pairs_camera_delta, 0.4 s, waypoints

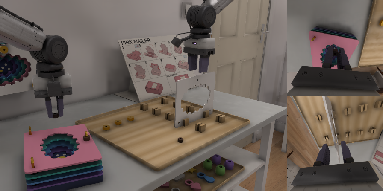R 190 -97 989, 0 96 29, -67 -22 71, 34. L -246 44 786, 0 96 30, 92 -12 38, 17. Base. Camera 400, 0 -96 -29

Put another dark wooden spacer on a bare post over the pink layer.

R: position x=+0 y=+0 z=+0 rotation rx=+0.0 ry=+0.0 rz=-0.1 | L: position x=-65 y=+8 z=-18 rotation rx=+0.0 ry=+1.0 rz=+0.3 grip=-17 | base forward=+0 left=+0 turn_left=+0.0
